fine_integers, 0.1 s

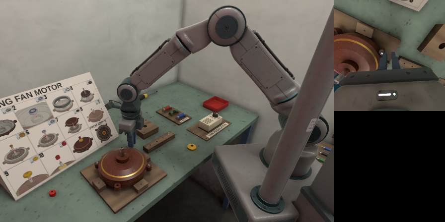R 242 521 61, -1 0 -100, 91 -41 -1, 12. Camera -416 515 590, 85 -16 -51, -16 -99 5
24248,52111,6132,-26337,-17106,122,1164

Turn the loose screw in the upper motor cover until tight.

24804,52921,6169,-26319,-17105,180,1170
